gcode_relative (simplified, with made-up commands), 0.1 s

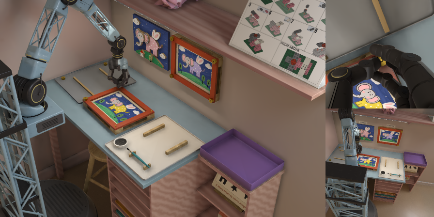R 664 130 72, -1 1 -100, 86 -50 -1, 9, tips 0 -9 171, 30 -10 172, 0 23 179, -30 -6 172. Base. Camera -568 -1775 1482, 52 63 -58, 77 -64 0

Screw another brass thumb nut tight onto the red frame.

G91 G1 X0.0 Y0.0 Z0.0 A0.0 B-0.1 C-8.4 S0.0
